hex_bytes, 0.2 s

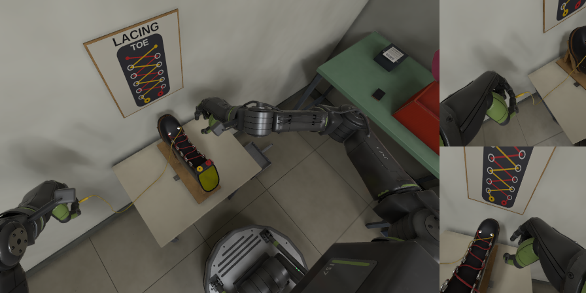R 2 591 353, -39 92 -2, -46 -18 87, 20, tips 15 20 125, 15 67 126, 6 43 74, -10 40 66, -21 39 59. L -281 559 92, 24 97 0, 58 -14 -80, 0, tips 17 -39 106, 19 -51 108, 6 -44 68, -10 -41 60, -22 -40 54. Base. Camera 800, 10 90 42, 99 -11 0

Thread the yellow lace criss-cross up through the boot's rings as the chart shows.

800800800800800800E7B805858800800800800800800800800800800800800800A1072A8EF7B779287DFFF800800800800800800800800800800800800800800800800800800
